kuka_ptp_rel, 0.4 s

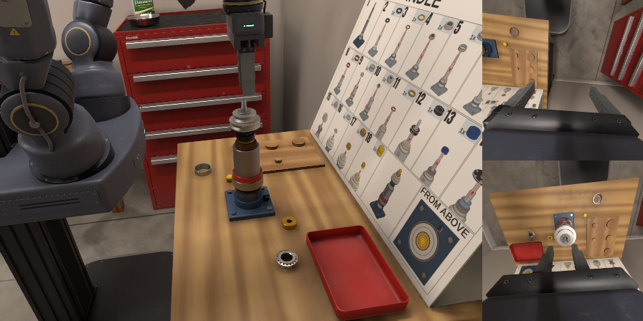R joints -5 12 3 99 -22 73 15, 420 -233 273, 0 0 -100, 1 100 0, 35. L joints -14 17 3 83 -20 86 20, 451 185 342, 0 0 -100, 0 100 0, 110. Torso joints 503. Base. Camera 337 -831 481, 9 85 -52, 99 -14 -5

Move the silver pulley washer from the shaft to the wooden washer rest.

R: PTP_REL {A1 0.76, A2 1.67, A3 -0.68, A4 4.97, A5 -1.02, A6 -6.66, A7 1.34}
L: PTP_REL {A1 0.00, A2 -0.05, A3 0.00, A4 0.06, A5 0.00, A6 -0.02, A7 0.01}
